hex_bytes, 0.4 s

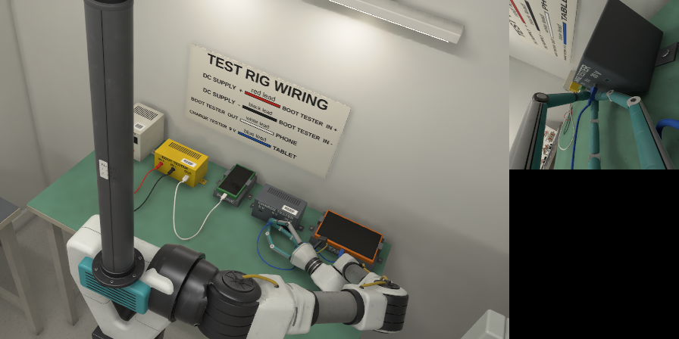R 242 1195 1027, -59 10 80, 1 99 -11, 1, tips 0 -13 197, 4 2 200, -2 2 199. Base. Camera 1233, 11 68 73, 99 -16 0

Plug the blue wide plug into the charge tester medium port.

82E7EF815800800800B00800800800800800800800800800800800800
